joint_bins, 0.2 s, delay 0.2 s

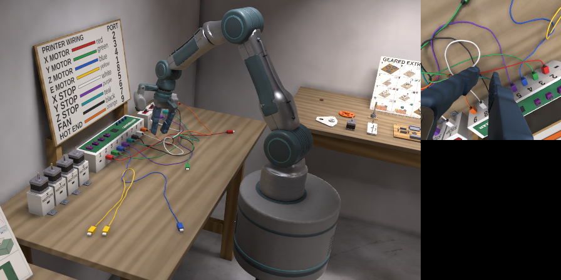R joints 18 27 105 13 43 19, 566 -138 946, 14 12 -98, 71 68 18, 24. Torso joints 143. Base. Camera -115 1342 1701, 26 -86 -43, -94 -33 7

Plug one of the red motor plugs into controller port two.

117 135 117 129 134 111 68 128 128 128 128
